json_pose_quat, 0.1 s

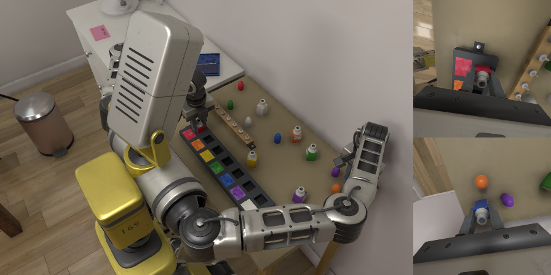R 572 -240 36, 0 0 -100, 0 100 0, 29. L 309 227 41, 0 0 -100, 100 -2 0, 28. Base. Camera -85 -517 962, 32 56 -76, 83 -55 -6
{"right": {"position": [0.572, -0.240, 0.036], "rotation": [0.000, 0.001, 1.000, 0.000], "gripper": 0.029}, "left": {"position": [0.309, 0.227, 0.041], "rotation": [0.002, -0.714, -0.700, 0.001], "gripper": 0.028}, "base": [0.000, 0.000, 0.000]}

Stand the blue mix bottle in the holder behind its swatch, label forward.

{"right": {"position": [0.572, -0.240, 0.034], "gripper": 0.024}, "left": {"position": [0.309, 0.227, 0.040], "gripper": 0.023}}
